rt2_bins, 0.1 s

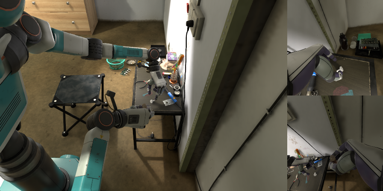R 474 176 641, 16 81 -57, 98 -20 -1, 14, tips 15 33 122, 23 63 123, 6 62 122, -8 29 69, -17 31 62. L 521 411 476, -25 -22 -94, -67 75 0, 21, tips 15 -19 122, 15 -73 123, 6 -37 87, -9 -31 78, -18 -32 70. Camera 485 -317 1223, -2 70 -72, 100 2 0

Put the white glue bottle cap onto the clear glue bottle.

0 128 128 128 128 128 128 254 128 128 128 128 128 128 128 128 128 128 128 128 128 128 128 128 128 124 127 128 127 221 128 126 128 128 129 128 128 128 128 128 128 128 128 128 128
